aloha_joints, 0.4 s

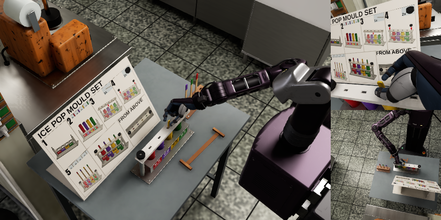R joints 45 53 -74 112 38 -21 92, 467 -41 170, -5 81 -58, 100 2 -5, 8, tips 13 25 105, 13 54 106, 5 36 62, -8 34 55, -18 33 49. Torso joints 760. Base. Camera -35 510 1220, 41 -44 -80, -72 -69 1
[0.785, 0.931, -1.300, 1.953, 0.656, -0.368, 1.605, 0.10, 0.013, 0.025, 0.105, 0.013, 0.054, 0.106, 0.005, 0.036, 0.062, -0.008, 0.034, 0.055, -0.018, 0.033, 0.049, 0.760, 0.000, 0.000, 0.000]

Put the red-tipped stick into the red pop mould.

[0.872, 0.994, -1.328, 1.999, 0.762, -0.376, 1.573, 0.11, 0.013, 0.024, 0.105, 0.013, 0.054, 0.105, 0.005, 0.037, 0.062, -0.008, 0.034, 0.055, -0.018, 0.033, 0.049, 0.760, 0.000, 0.000, 0.000]
